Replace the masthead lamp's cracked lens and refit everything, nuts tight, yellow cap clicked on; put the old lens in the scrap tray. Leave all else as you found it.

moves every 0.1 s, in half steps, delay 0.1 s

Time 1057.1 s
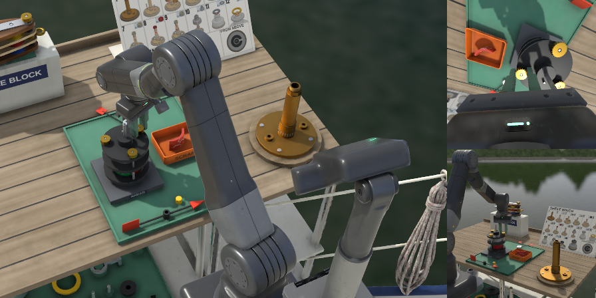C549 R477857568500600500437500422023e506737505

hold
hold
hold
hold
hold
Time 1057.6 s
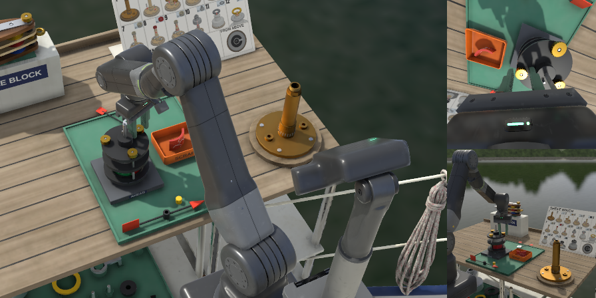C549 R477857568500600500437500423033e506737505

hold
R503492499
R503482499
R501468498
R499460502500494500513
R493464522500472500500
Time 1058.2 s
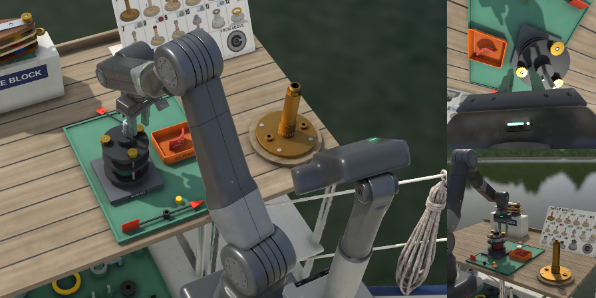C549 R477851568500600500438500422033e508735503

R488474544500448500500
R483490563500422500500
R480504571500402500500
R480516571500394500500
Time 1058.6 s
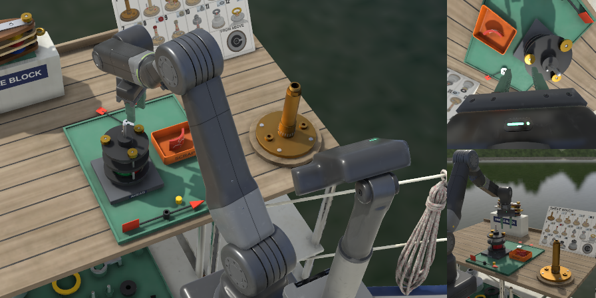C549 R473849581500600500487500401046e505740510

R483526563500392500500
R484534554502392501500
R485540548502394501500
R488546544502394501500
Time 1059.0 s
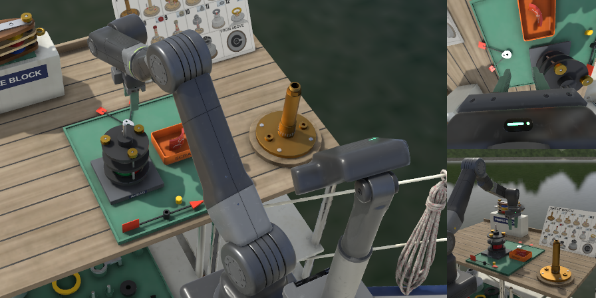C549 R469856593500600500562500421046e501751520

R489554538500392500500
R492560531500392500500
R494566524502394501500
R495572518502396501500
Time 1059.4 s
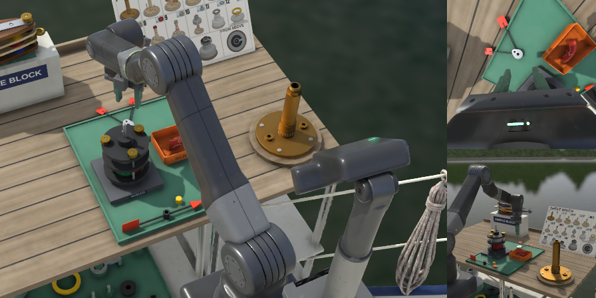C549 R467867600500600499598500479046e497762528

R497574512503404499500
R498562506503428499500
R500542500500454500500
R501520498500478500500
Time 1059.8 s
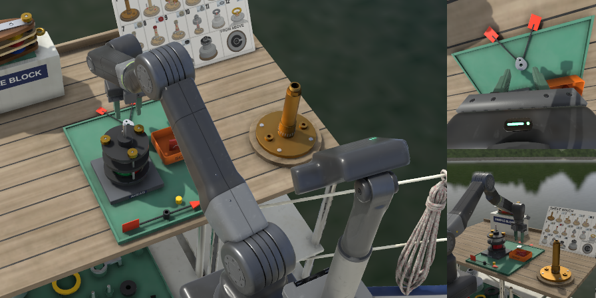C549 R466881603500600500592500539046e494770532

hold
hold
R501498498500500500500
hold
R501502498
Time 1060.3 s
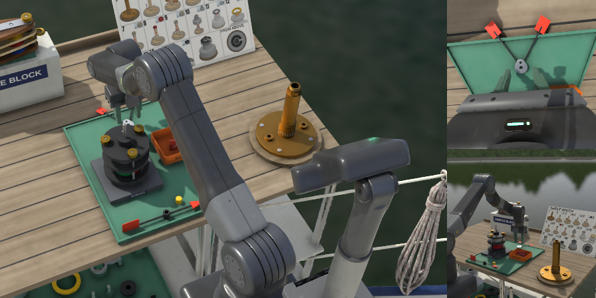C549 R466883603500600500589500545046e494770532

R501520498
R499538497
R499540497
R501528498
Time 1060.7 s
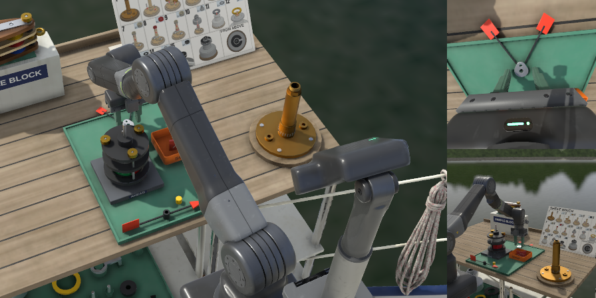C549 R466890603500600500589500545046e493774534

R502514497
hold
hold
R500498500500500500460
R500498500500500500460
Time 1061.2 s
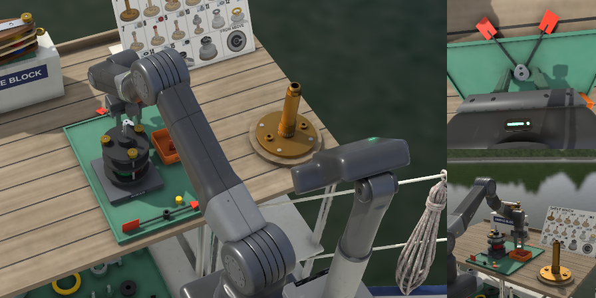C549 R466892603500600500589500545046e492775534

R501498498500500500460
R501498498500500500460
R501498498500500500490
R503498499500500500490
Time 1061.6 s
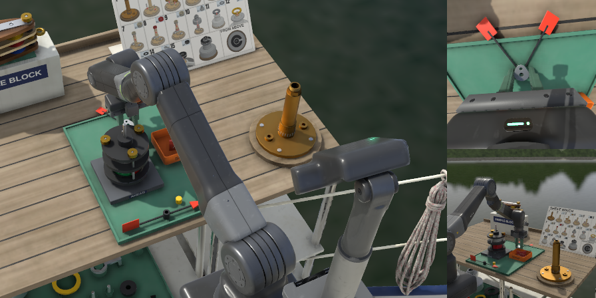C549 R466892603500600500589500545030e492776534

R503498499500500500490
R501498498
hold
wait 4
R501484498
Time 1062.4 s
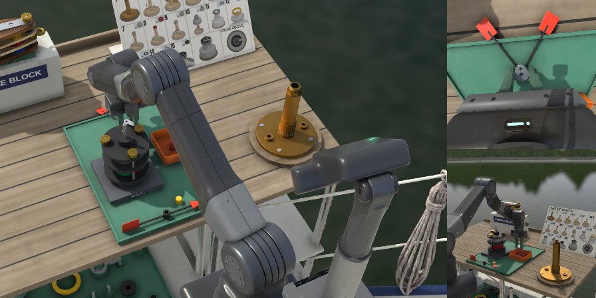C549 R466891603500600500589500545030e492775534

R501464498502502501500
R502430494502506501500
R503402485500510500500
R502382471500516500500
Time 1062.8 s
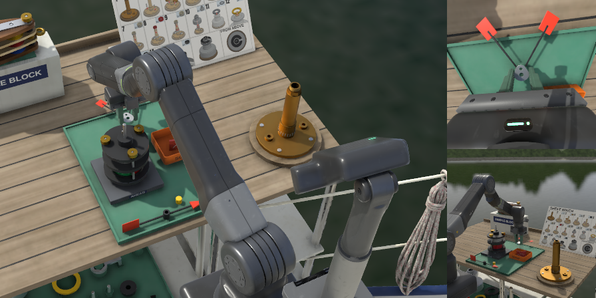C549 R466878601500600501591500541030e495766530

R505382456498520499500
R506386439497522501500
R505394427499524502500
R505404412500524500500
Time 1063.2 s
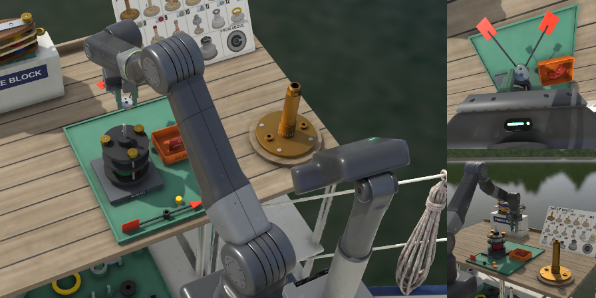C549 R467854590499600500597501526030e501748516

R507414402498522499500
R507428395498520499500
R508444393498518499500
R507468409498514499500
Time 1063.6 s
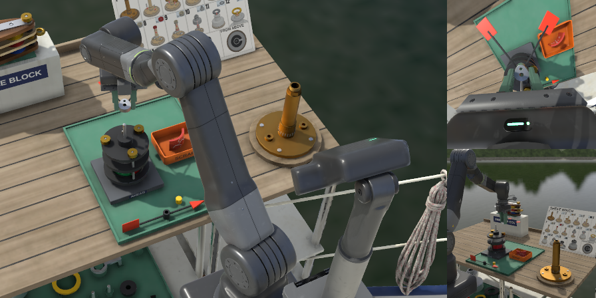C549 R468838568500600500599500511030e508733498

R505490434499510502500
R501508465
R500514488500498500500
R501514498498478499500
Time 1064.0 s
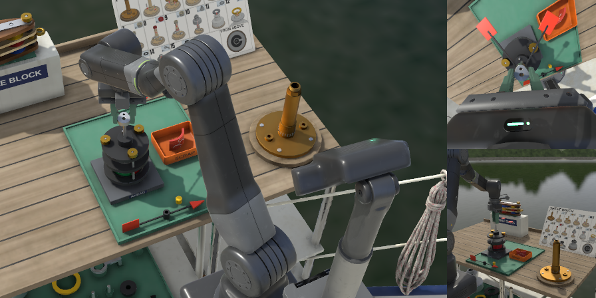C549 R468839559500600500600500509030e510729493

R503512499500456500500
R503510499500448500500
R503508499500450500500
R501504498500468500500
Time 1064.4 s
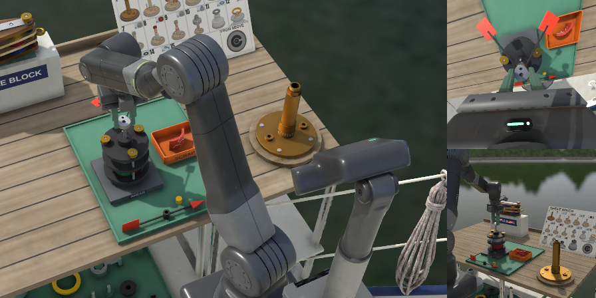C549 R469841559500600499590500543030e509730494

hold
hold
R501516498
R503534499
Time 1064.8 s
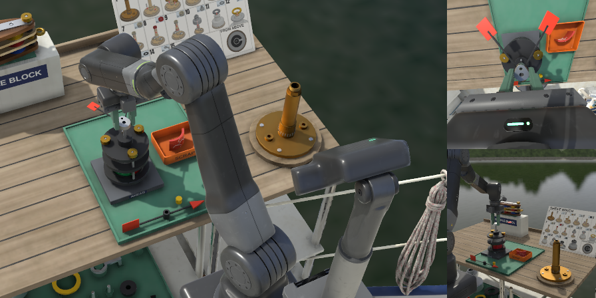C549 R469843559500600500589500545030e508731494

R503542499
R501536498
R501528498
R501520498
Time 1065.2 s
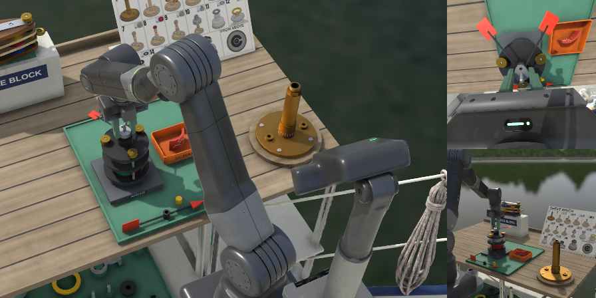C549 R468851559500600500589500545030e505733497

R503510499
hold
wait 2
R501500498500500500516
hold
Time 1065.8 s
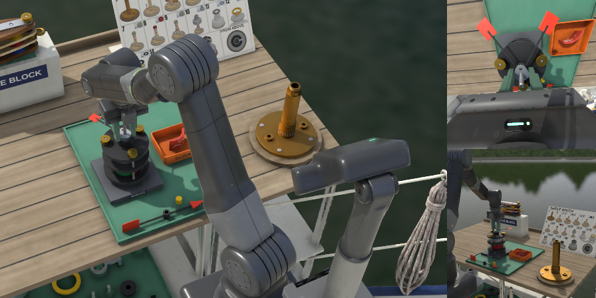C549 R469852559500600500589500545030e505734498

hold
hold
hold
hold
R501486498
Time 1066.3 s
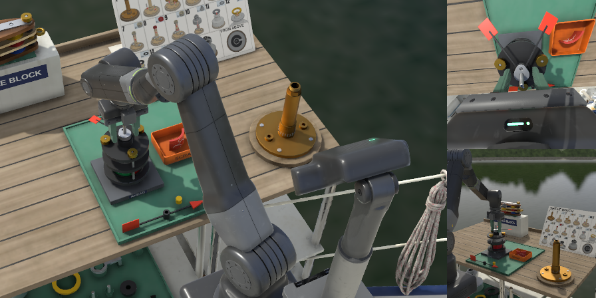C549 R469852559500600500589500545046e505734498

R501464498
R503442499
R503428499
R508444491500494500486
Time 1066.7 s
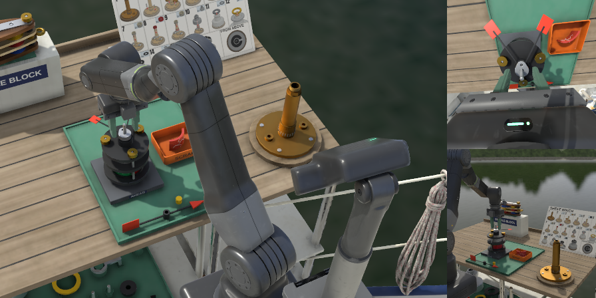C549 R469844559500600500589500545046e509730494

R520478477500482500500
R536518456500462500500
R552548438502438501500
R561568428502418501500
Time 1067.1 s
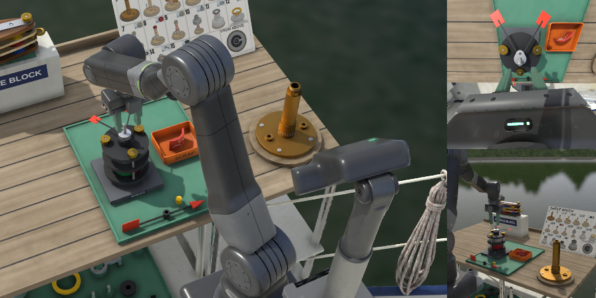C549 R474842553500600500578500562032e513727489

R564576425500402500500
R561582428501394498500
R559586431501394498500
R554590435500400500500
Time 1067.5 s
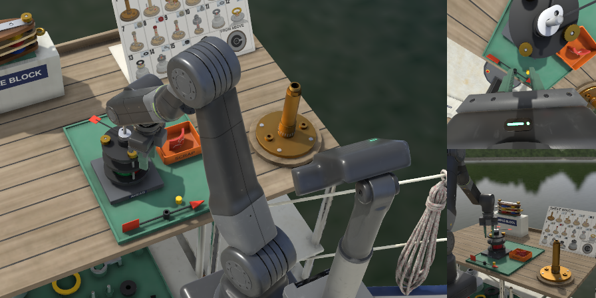C549 R487859537500600500517500599032e513727488

R549592444500412500500
R536580459500432500500
R520558477500458500500
R508534491500480500500
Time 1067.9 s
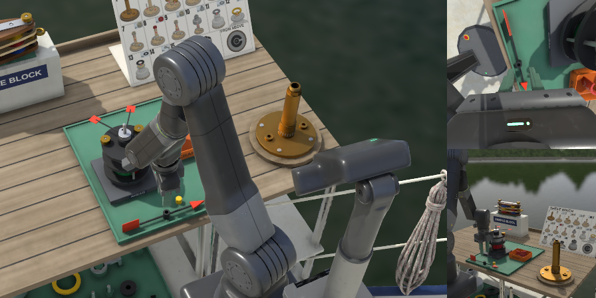C549 R496878527500600500458500591032e505733496

hold
R501502498500498500500
R501498498
hold
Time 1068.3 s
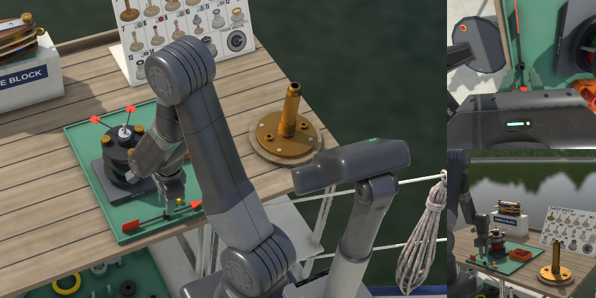C549 R496880526500600500455500589032e503734497

R501504498
R501518498
R502530501
R502538501
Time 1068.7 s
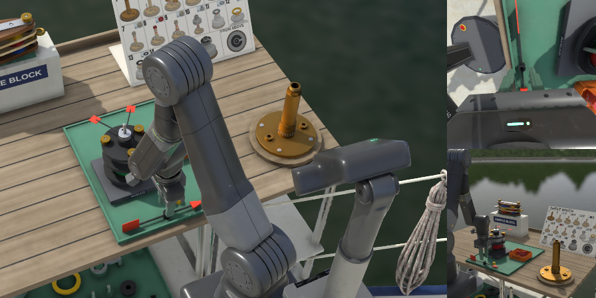C549 R496884526500600500455500589032e501737499

R501536498
R501526498
R501514498
hold
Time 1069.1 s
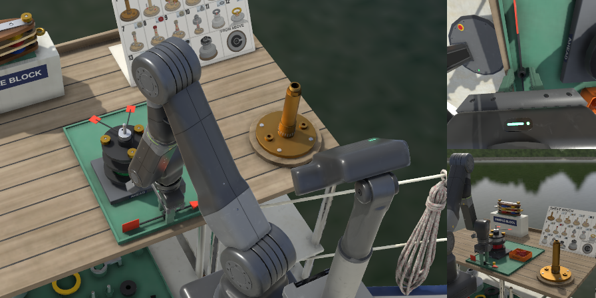C549 R496890527500600500455500589032e496742504

hold
R503498499500500500468
hold
hold
hold
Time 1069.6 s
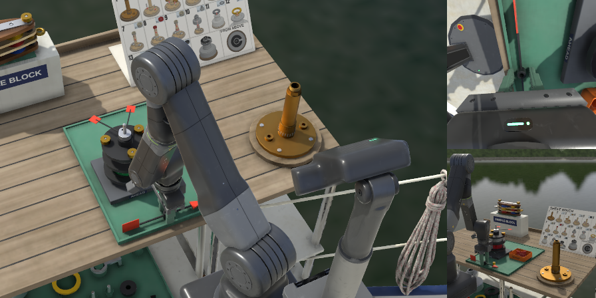C549 R496890527500600500455500589029e496742504

hold
hold
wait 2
R501484498
R500464500
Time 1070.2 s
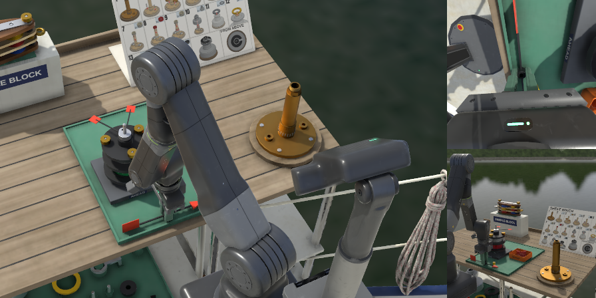C549 R496889527500600500455500589016e497741503

R495434504
R490408512
R478392526500506500500
R469390537500516500500
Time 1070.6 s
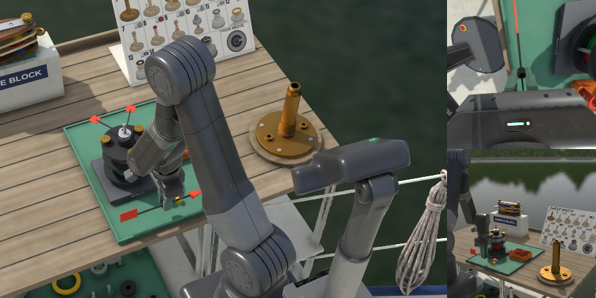C549 R495874529500600500455500589016e509729492

R458394549500540500500
R453400558500564500500
R446408565500578500500
R441416569500584500500
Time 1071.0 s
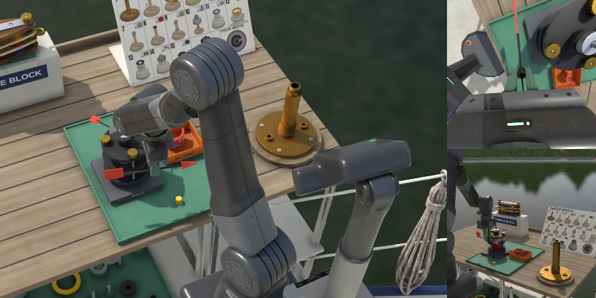C549 R484849542500600500497500600016e516725485

R439426572500582500500
R440436570500574500500
R450458558499552502500
R465482542501532503500
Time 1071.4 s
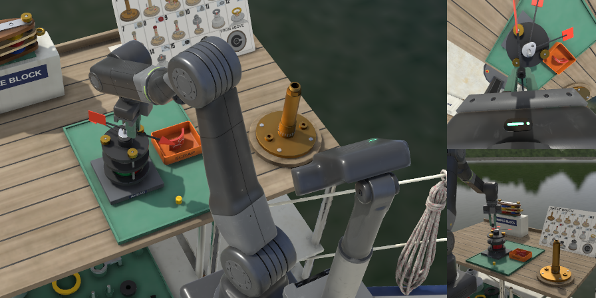C549 R472837555500600500544500590016e512727490

R484502521502516501500
R497512505500510500500
R501514498500530500500
R501510498500558500500
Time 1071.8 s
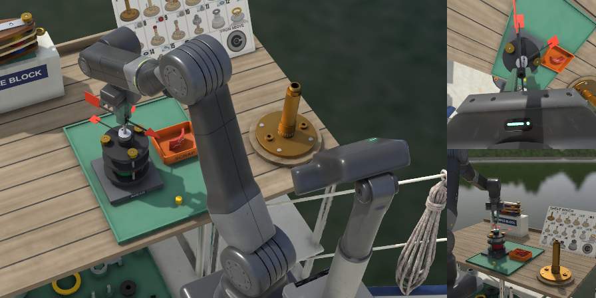C549 R469838559500600500561500580016e510729493

R502508497500570500500
R502508497500568500500
R501506498502542501500
R501502498502516501500
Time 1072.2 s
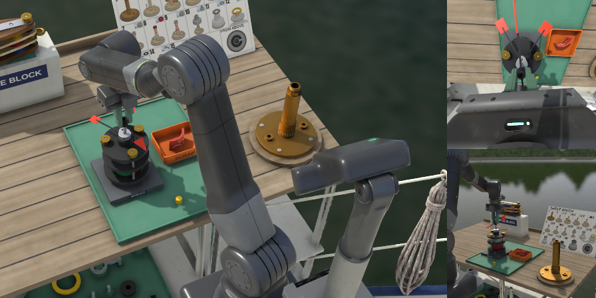C549 R469840559500600500589500546016e509730493

hold
hold
R503518499
R503536499
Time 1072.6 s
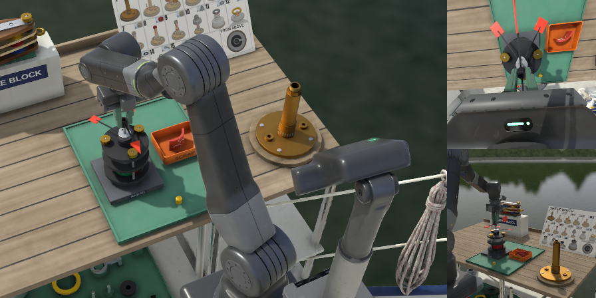C549 R469840559500600501589500545016e509730493

R503538499
R501528498
R501514498
hold
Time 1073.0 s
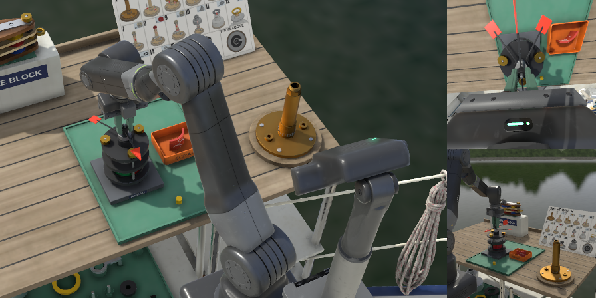C549 R469848559500600501589500545016e507732496

R503500499
hold
R503500499500500500516
hold
hold
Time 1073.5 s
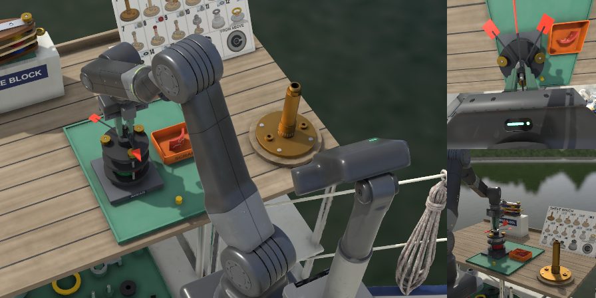C549 R469848559500600500589500545016e507732496

hold
hold
R502498497
R501496498
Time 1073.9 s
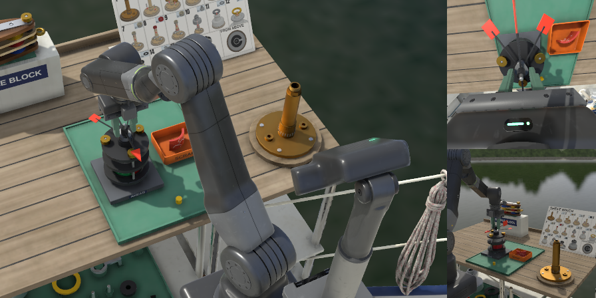C549 R469848559500600500589500545032e507732496

R501486498
R501472498
R501456498
R505446496
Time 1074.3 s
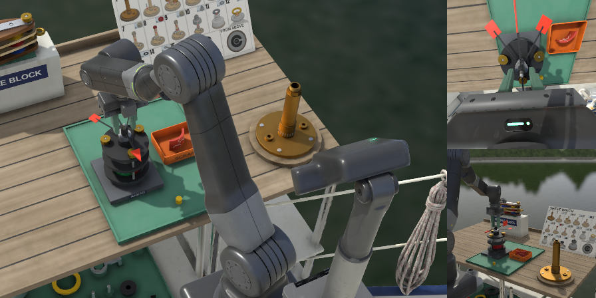C549 R469841559500600501589500545032e508730494

R523452486
R545466475
R571488460
R590510449
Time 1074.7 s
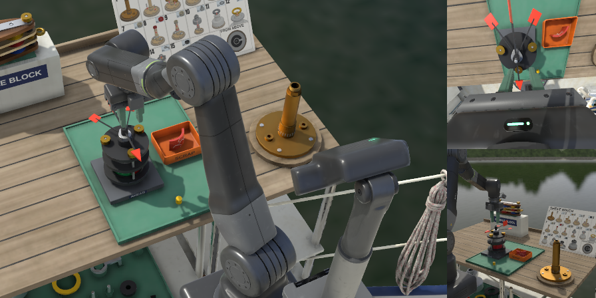C549 R480836553500600501589500545032e516725487

R595536445
R588558450
R572580459498500499500
R558594466
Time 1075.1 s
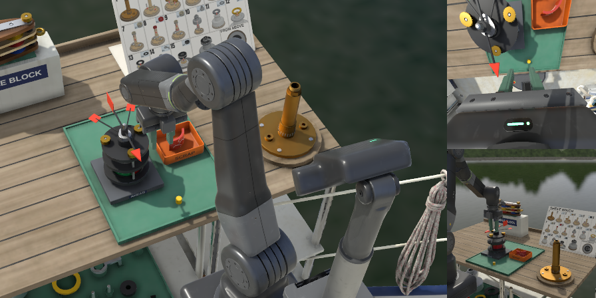C549 R497850543500600500589500545032e522723485

R545606475
R534610481
R520606487
R513596492
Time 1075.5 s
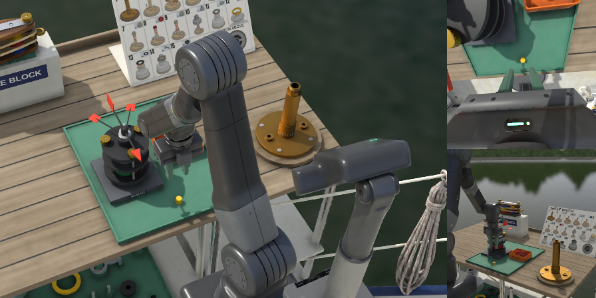C549 R503873539500600500589500545032e514730498

R506572494
R502546497
R501520498
hold
